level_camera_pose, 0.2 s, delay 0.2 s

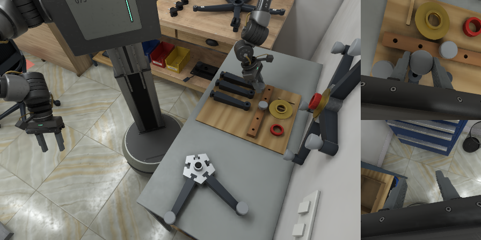R -533 711 360, 2 82 -57, -100 0 -3, 56. L 325 786 687, 48 84 -25, -47 0 -88, 40. Camera 884, -6 83 55, 100 7 0
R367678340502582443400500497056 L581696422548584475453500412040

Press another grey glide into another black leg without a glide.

L575698425548584475453500412028
